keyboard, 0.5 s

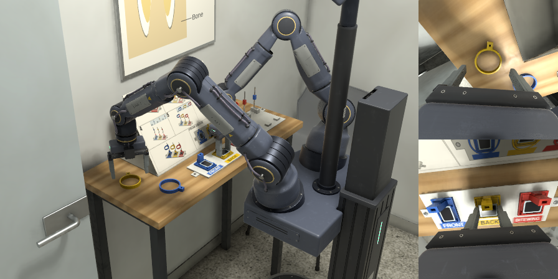R 52 982 1639, 0 100 0, 64 0 77, 40. L -265 957 1458, 0 100 0, 95 0 30, 100. Base. Camera 1868, 0 50 87, 100 0 0

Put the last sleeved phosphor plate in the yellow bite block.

R> r1 z11
